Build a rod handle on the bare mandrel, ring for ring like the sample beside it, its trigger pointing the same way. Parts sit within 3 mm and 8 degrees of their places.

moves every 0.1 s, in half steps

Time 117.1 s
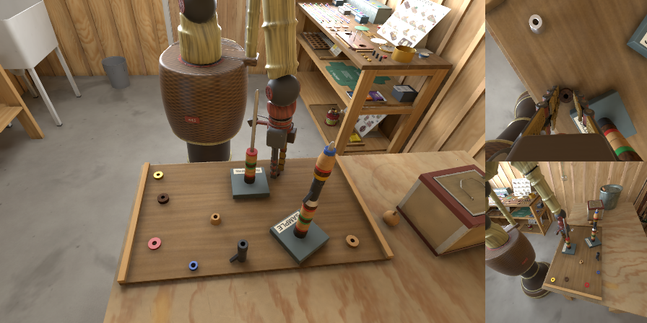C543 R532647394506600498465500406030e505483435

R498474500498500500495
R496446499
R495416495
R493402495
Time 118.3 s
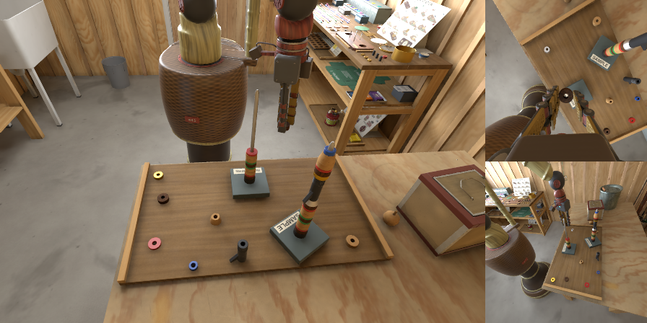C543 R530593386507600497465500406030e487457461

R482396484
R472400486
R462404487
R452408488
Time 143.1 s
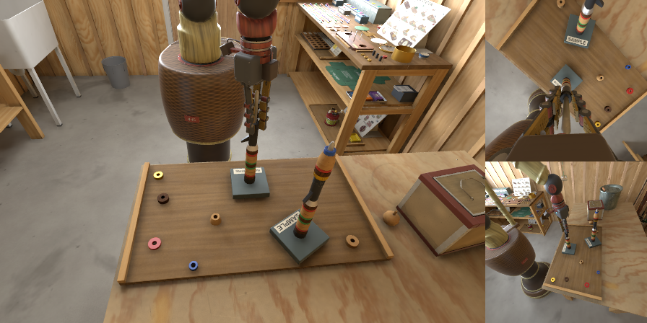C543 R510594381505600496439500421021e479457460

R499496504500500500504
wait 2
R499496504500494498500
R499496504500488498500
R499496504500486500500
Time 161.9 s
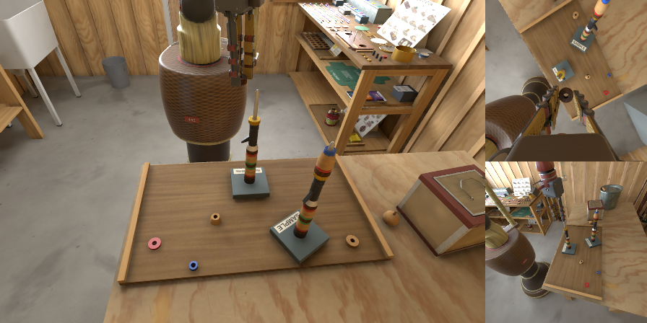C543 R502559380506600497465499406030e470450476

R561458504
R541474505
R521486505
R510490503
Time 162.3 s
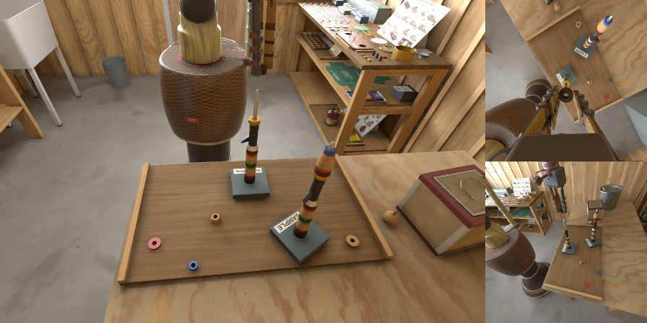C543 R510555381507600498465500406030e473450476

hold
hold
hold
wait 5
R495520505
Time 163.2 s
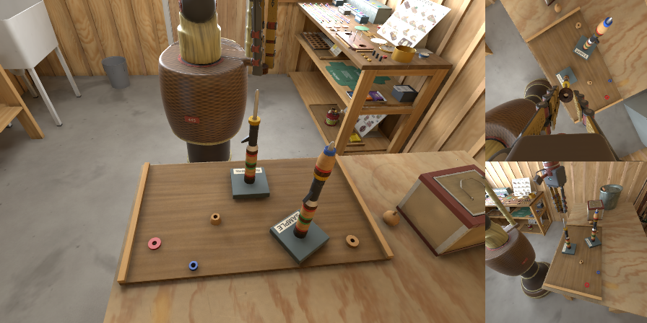C543 R510554381507600497465500406030e473450476

R491542505
R493546505
R496536503
R498526502
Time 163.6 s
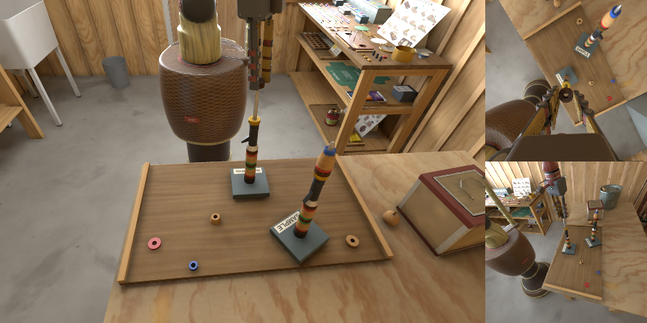C543 R509564381507600498465500406030e474451473

R499520504
R497520504
R497524504
R496540503
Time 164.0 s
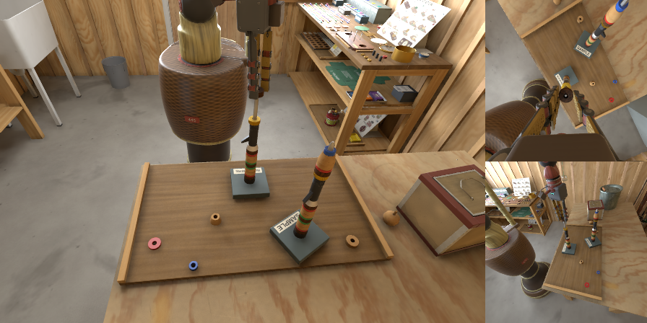C543 R509569381507600498465500406030e474452471

R498552500
R498558502
R496552503
R496538503
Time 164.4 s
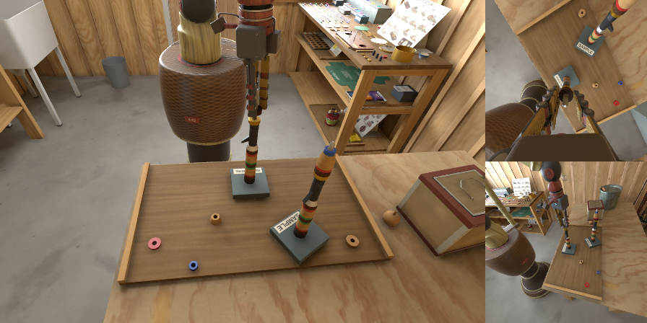C543 R509582381507600498465501406030e476455466

R498522502498500500512
R498510502
hold
hold
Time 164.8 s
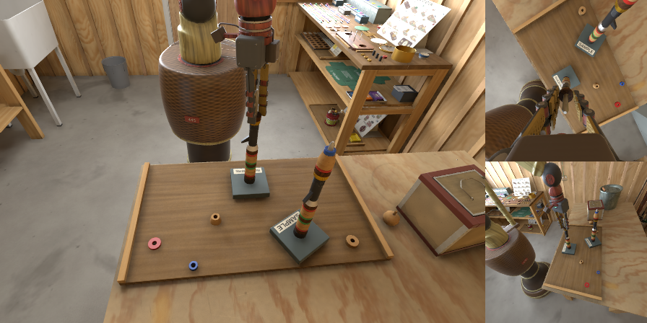C543 R509585381507600497465500406033e477456465

hold
hold
hold
hold
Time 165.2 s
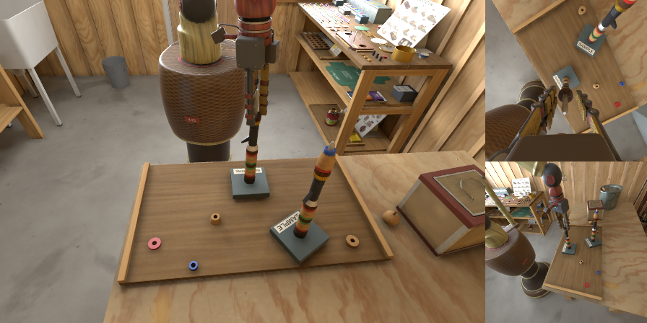C543 R509585381507600497465500406042e477456465

R479482511500500500504
R456472520
R433478529
R419494531
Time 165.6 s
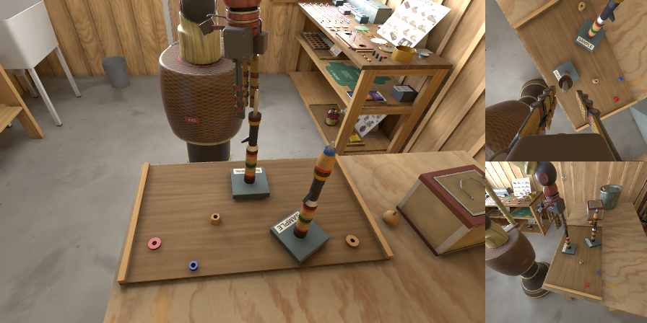C543 R501582384507600497465500406046e473453470

R414516507
R419534480500502500500
R428548457502506502500
R434550442500506502500
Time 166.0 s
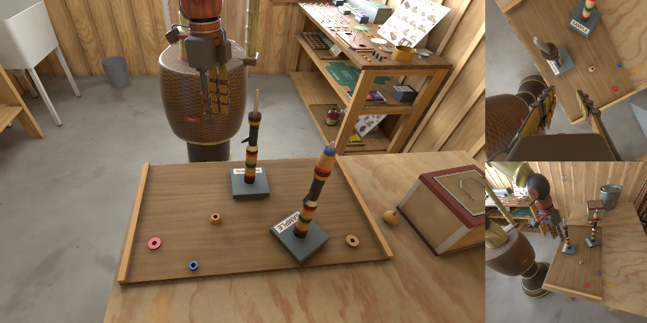C543 R484588381507600498463500407046e468455465

R441552435500506502500
R445552435498506500500
R451552432498508500500
R452554430498508502500
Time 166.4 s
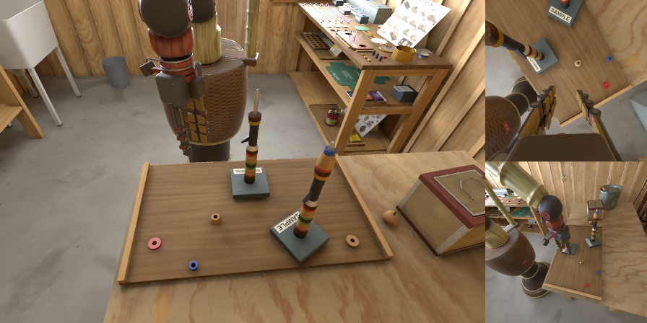C543 R472600366507600498458501409046e464464449

R454558429498508502500
R456560429498508500500
R457560431498506500500
R457560431496506501500
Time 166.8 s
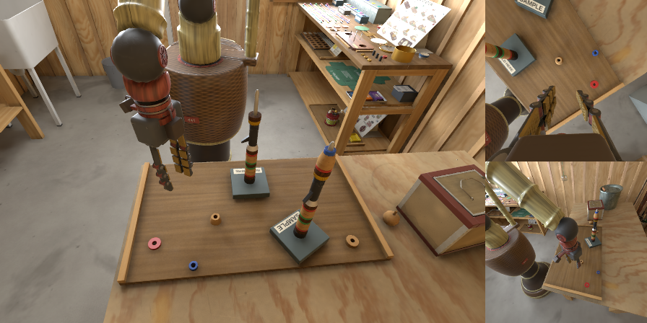C543 R462614351507600498454501411046e460476432

R459562433496506501500
R461564434498506500500
R462564438498506500500
R466560444
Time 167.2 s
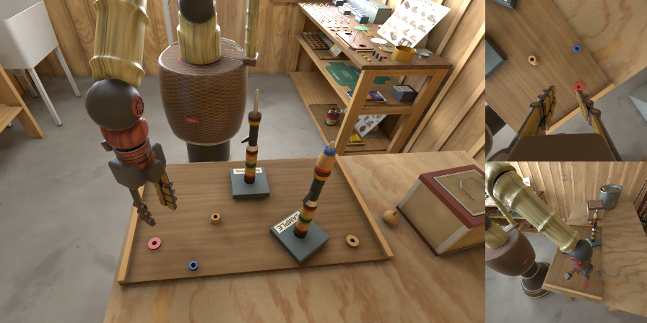C543 R453628336507600498450501413046e455491419

R474544459
R485528476
R494514489
R497506496
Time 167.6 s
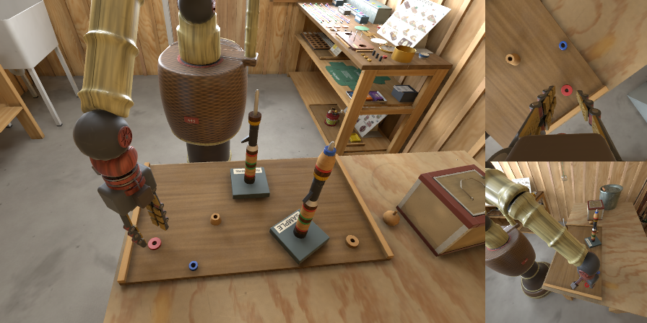C543 R449636329507600497449501414046e453500413

R498502500
hold
hold
hold
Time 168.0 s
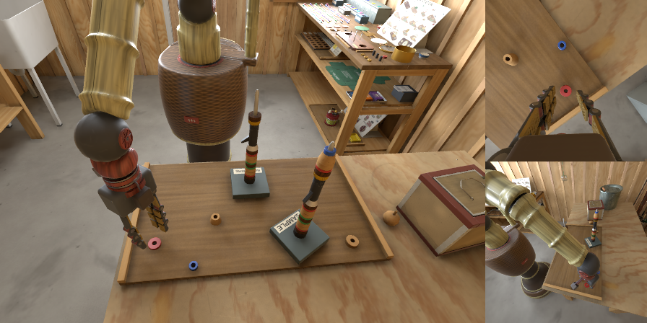C543 R449637329507600496449500414046e453500413

R499512504
R497528506
R497538506
R496534503
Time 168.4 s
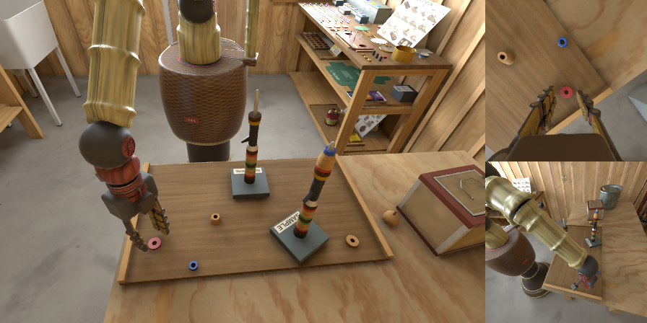C543 R449642330507600497449500414046e453503411

R498526502
R498516502500500500480
R498506502
R499502504
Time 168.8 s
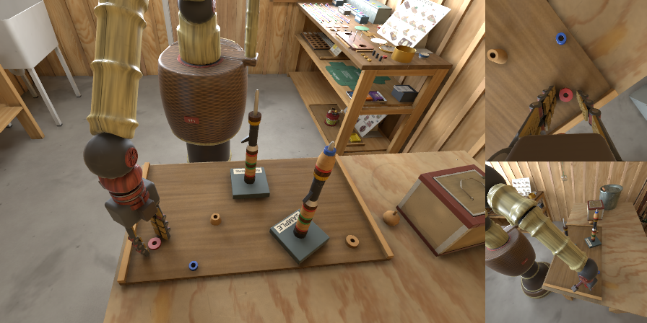C543 R449647330507600497450501414046e452507410

Re502506488
hold
R498502500498500500500
hold
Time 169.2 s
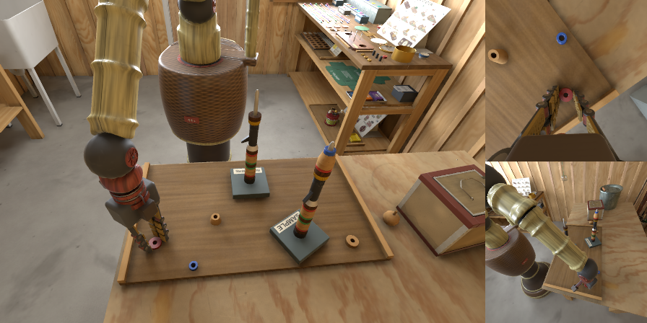C543 R449647330507600497449501414031e452506409

hold
hold
R505476505498500500495
R511450511
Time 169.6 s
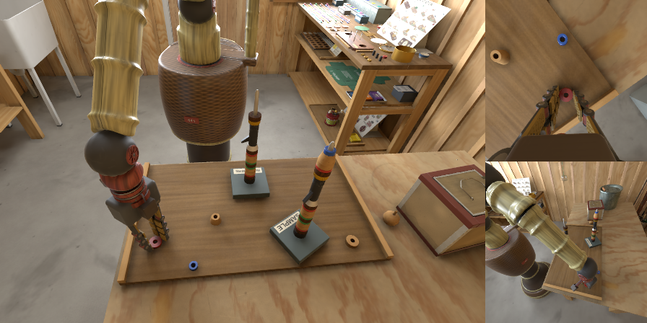C543 R450644330506600496449500414030e453505410

R523420521
R535408534
R541404537
R541406539502498500500
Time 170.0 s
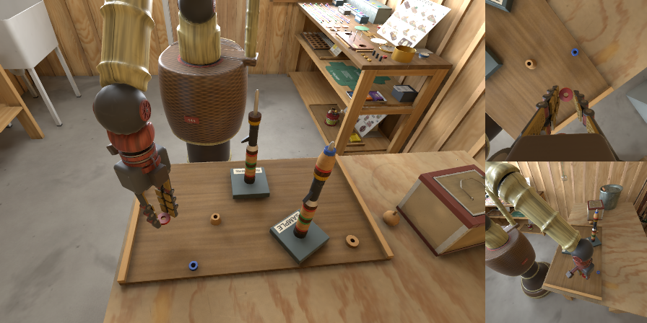C543 R457625337506600495449499414030e457490419

R543408537502496500500
R543410537502496500500
R543410539502494500500
R544408541502492500500
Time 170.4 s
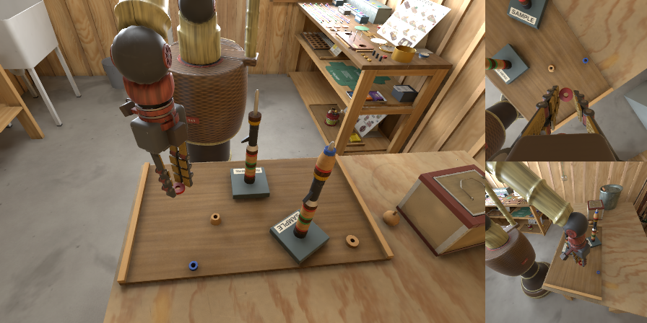C543 R467607345506600496453499412030e462476431

R546408540502492498500
R546410540502492498500
R548412542502492500500
R548414544502492500500
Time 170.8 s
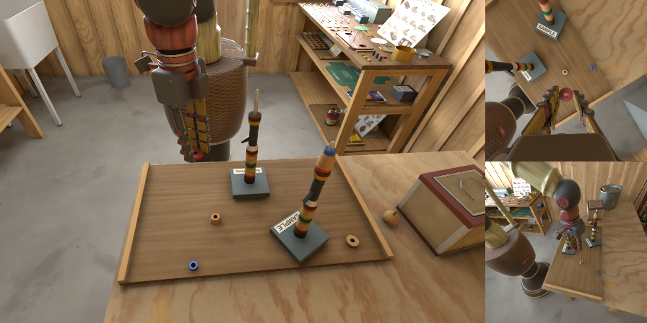C543 R478588353506600496458499409030e466465445

R550416546502492500500
R552416546502494500500
R555420549502494500500
R559426553502494498500
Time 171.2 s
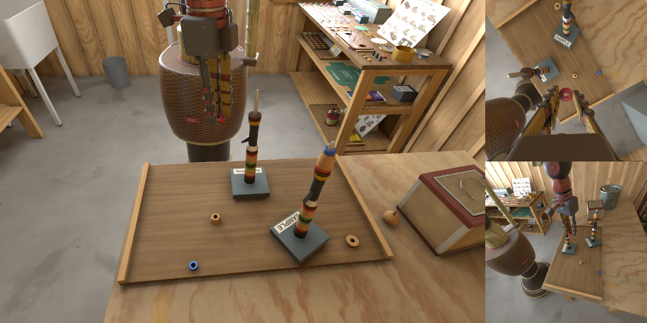C543 R490571363506600496463499407030e470457458

R562432556502494498500
R564436558
R564442558502498500500
R562452554
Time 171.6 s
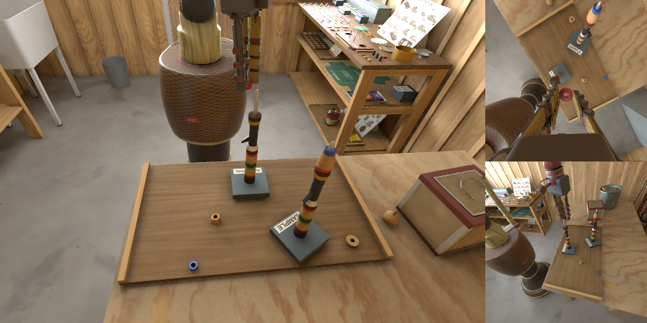C543 R504559375506600496465499406030e472452471

R546464540
R530476528
R516488516
R507492509
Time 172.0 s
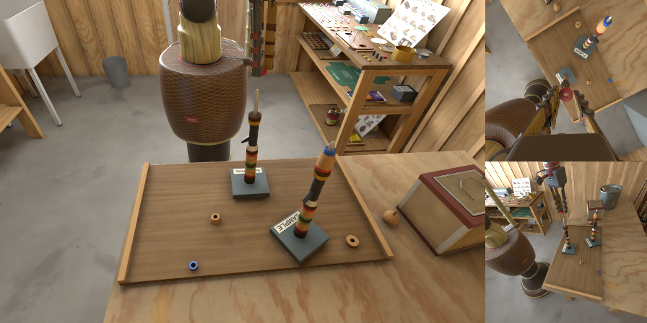C543 R510555380506600497465500406030e473450476

hold
hold
hold
R497518506
R495540507
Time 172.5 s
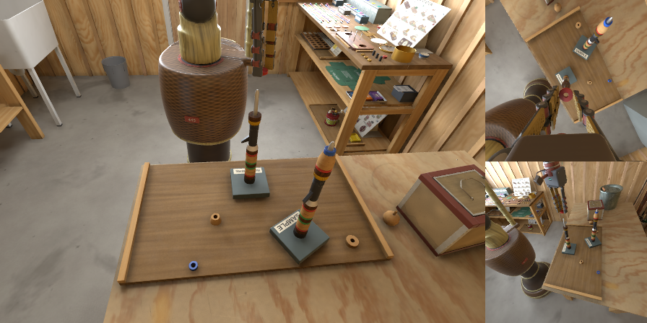C543 R510556381506600497465500406030e473450476

R495544505
R496534503
R497526504
R497520504
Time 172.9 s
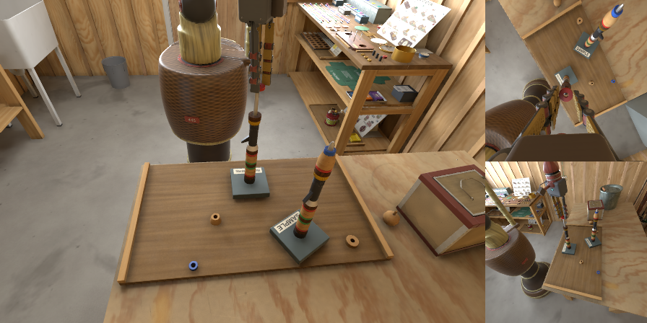C543 R510565381506600498465500406030e474452473

R497518504
R498520502
R498530502
R498540502
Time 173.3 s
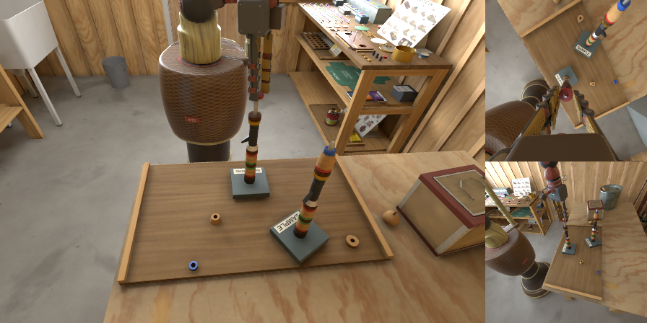C543 R510571381506600498465500406030e475453471

R498546502
R499544504
R499534504
R498520502500500500512
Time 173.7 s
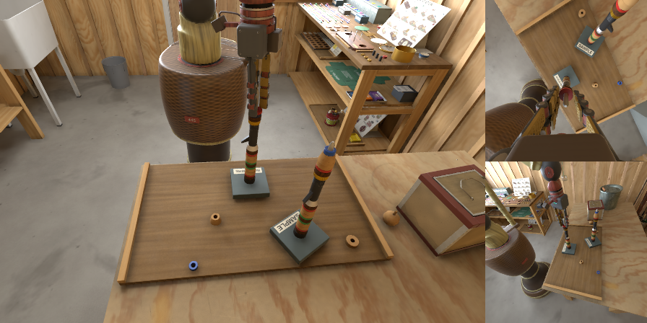C543 R510581381506600498465500406030e476455467

R498508502
Re502496488
hold
R498496502
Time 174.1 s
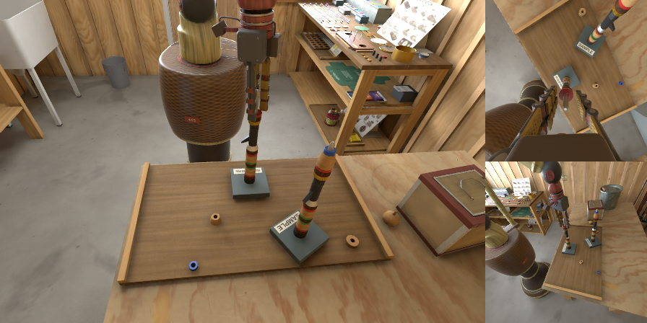C543 R510582381506600498465500406042e477455466

hold
hold
hold
R502480502500500500503
R514464498
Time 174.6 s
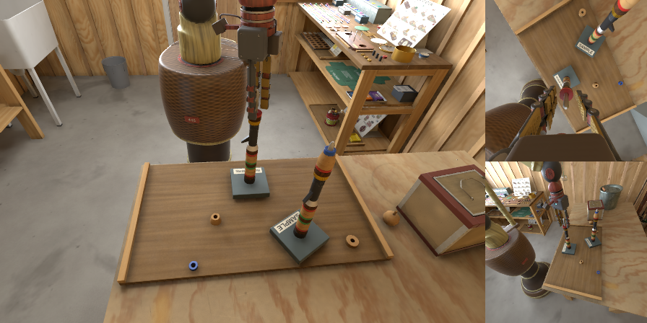C543 R510580381506600498465500406042e476455466

R543458490
R574466482
R593490472
R597514467500502498500
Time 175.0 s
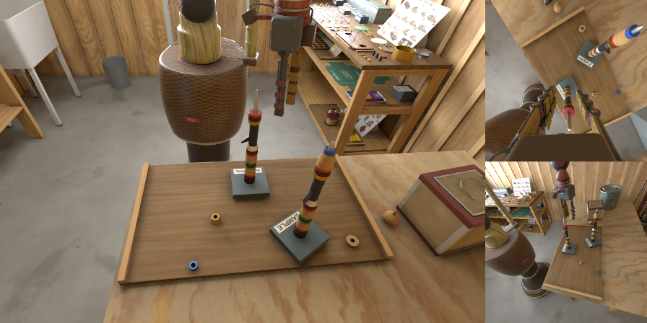C543 R527576376506600498465500406045e482457463

R586538467
R576554466498502498500
R568566463498504498500
R561570460
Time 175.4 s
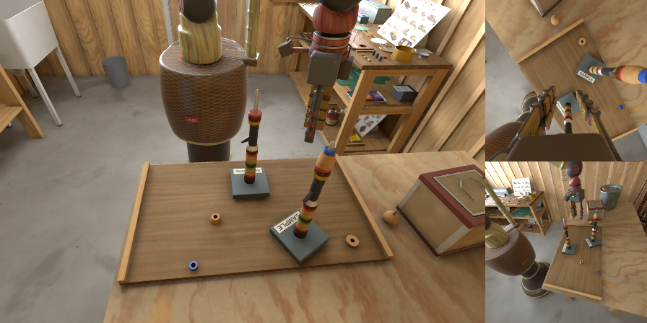C543 R544588367506600498463500407045e493466451

R557574458498502498500
R553578455498504498500
R550578453
R550576451498504498500
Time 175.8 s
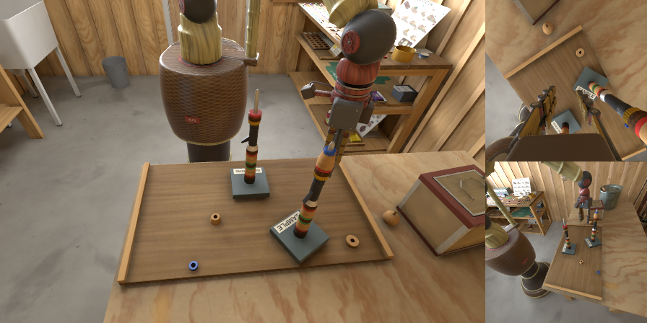C543 R556605357506600498461500408045e504481438

R548576447498504498500
R547576445498504498500
R547574443
R547572443498502498500
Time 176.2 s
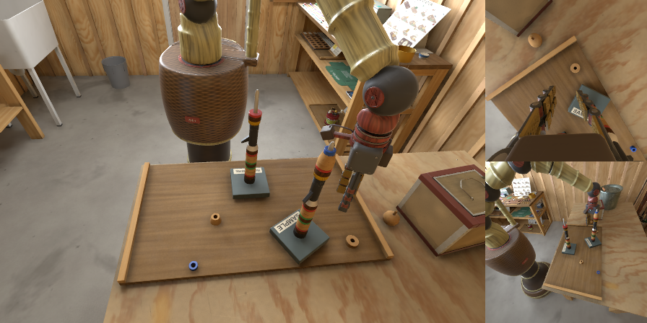C543 R568622344505600498458500409045e513500426

R547568443
R544560448498502498500
R531546460
R519528473
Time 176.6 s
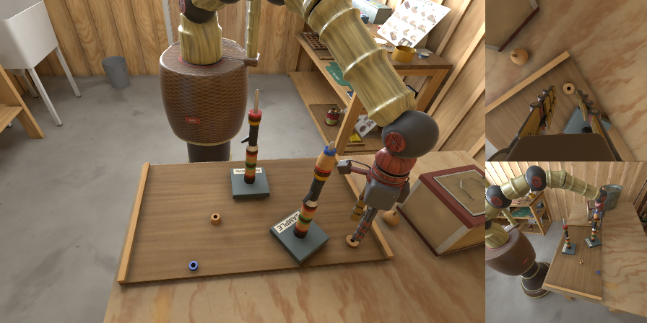C543 R577635334505600498457501410045e520521418

R508512487
R501504496
R498502500
hold
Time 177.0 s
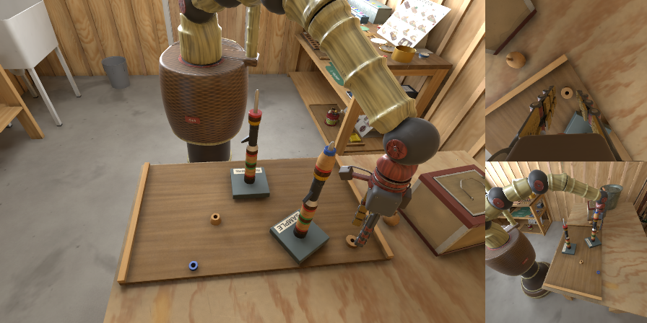C543 R578637332506600497457500410045e521526417

hold
hold
hold
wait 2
R497494504
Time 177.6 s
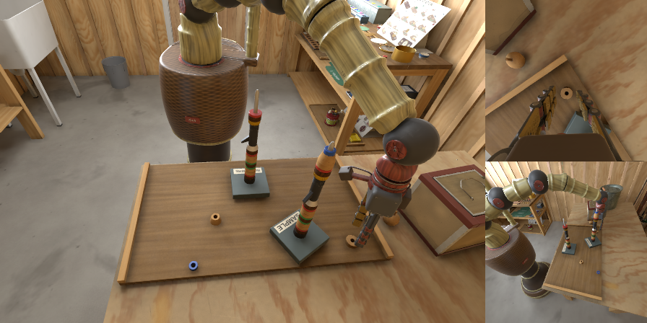C543 R577637332506600497457500410045e521526417

hold
hold
hold
R493510505
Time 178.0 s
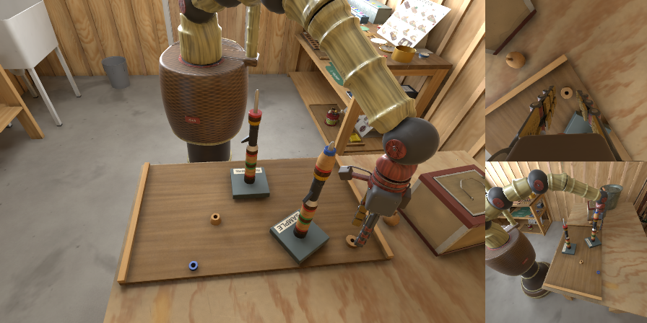C543 R577637332506600497457500410045e521525417

R489526508
R489536508
R495534505
R496526503
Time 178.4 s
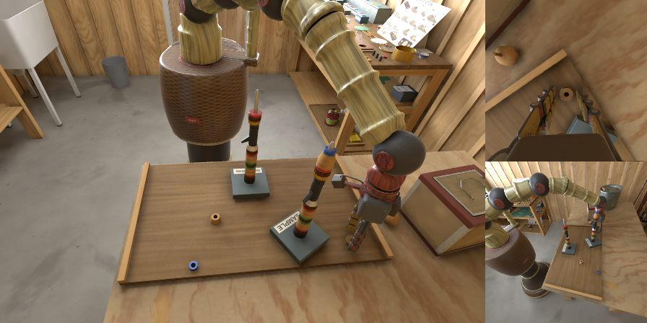C543 R576645333506600497457500410045e520529416

R499516504500500498481
R498506502
R498500502
hold
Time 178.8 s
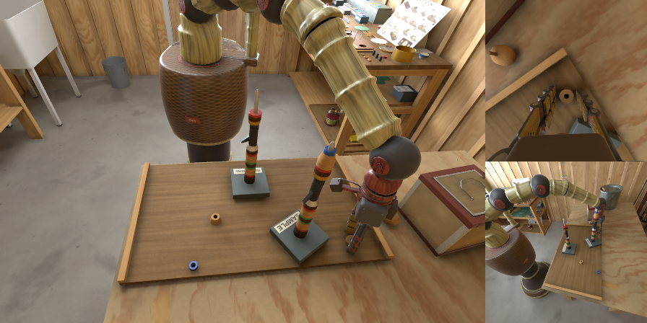C543 R576647333507600498457501410044e520530415

hold
hold
hold
R496498503498500500500
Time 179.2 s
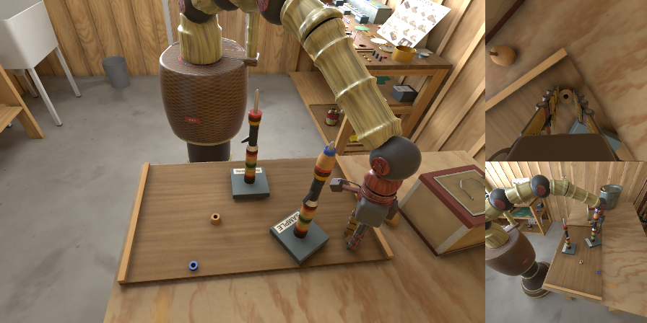C543 R576647333507600498457501410031e520531415

hold
R499498504498500500495
hold
hold
